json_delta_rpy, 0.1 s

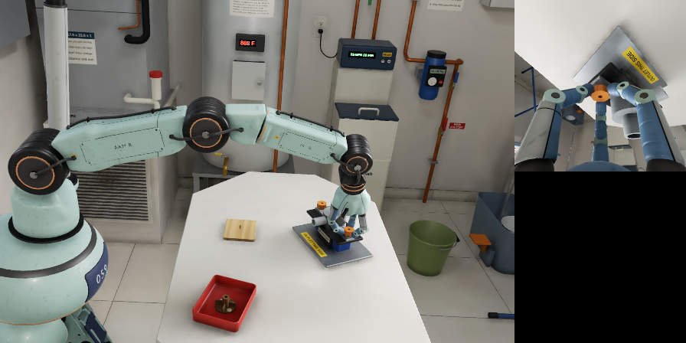R 713 123 93, 11 24 -96, -61 79 13, 22, tips 0 -19 147, 17 10 146, -15 10 146. Base. Camera 474 -980 807, -1 89 -45, 100 4 5

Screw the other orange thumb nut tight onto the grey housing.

{"arm": {"position": {"x": 0.2, "y": -0.3, "z": -0.4}, "rotation": {"roll": 0.9, "pitch": 2.9, "yaw": -11.5}, "grip": 0.05, "thumb": {"thumb_x": 0.0, "thumb_y": 1.0, "thumb_z": -0.9}, "index": {"index_x": -1.1, "index_y": -0.1, "index_z": -0.5}, "middle": {"middle_x": 1.4, "middle_y": -1.6, "middle_z": -0.6}}}
